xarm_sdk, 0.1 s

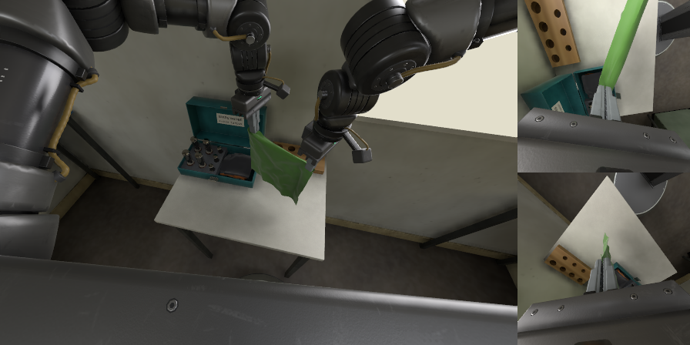R 427 -103 306, 4 5 -100, -77 64 0, 2. L 555 57 305, -3 -5 -100, -85 52 0, 1. Base. Head 5 55. Camera 122 6 693, 57 5 -82, 9 -100 0
right.set_servo_cartesian([426.7, -103.3, 306.2, 179.9, 3.5, -129.7])
right.set_gripper_position(17)
left.set_servo_cartesian([555.5, 56.8, 305.2, 179.9, -3.1, -121.4])
left.set_gripper_position(10)
base.move(0.0, 0.0, 0.0)
head.move(4.9, 55.0)

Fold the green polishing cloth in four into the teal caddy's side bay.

right.set_servo_cartesian([426.6, -103.4, 306.3, 179.9, 3.5, -129.7])
right.set_gripper_position(22)
left.set_servo_cartesian([555.6, 56.9, 305.2, 179.9, -3.0, -121.4])
left.set_gripper_position(21)
head.move(5.0, 55.0)
